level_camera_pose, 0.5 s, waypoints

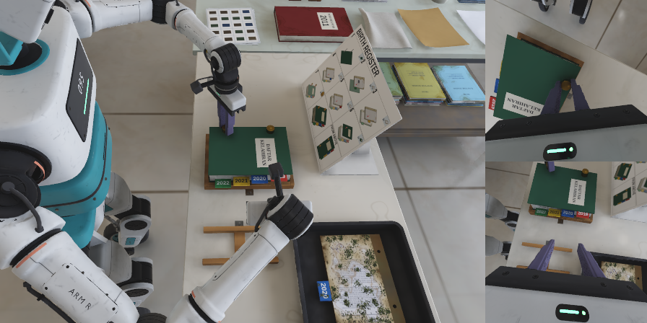R 97 732 379, -2 87 50, 100 0 4, 60. L -16 784 687, 1 100 0, -56 0 83, 25. Base. Camera 1656, 4 81 58, 100 -5 0
R524683345498587550600500504060 L496696422501600500444500583025 B500500500

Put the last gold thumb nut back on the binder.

L496696422500600500547500589019
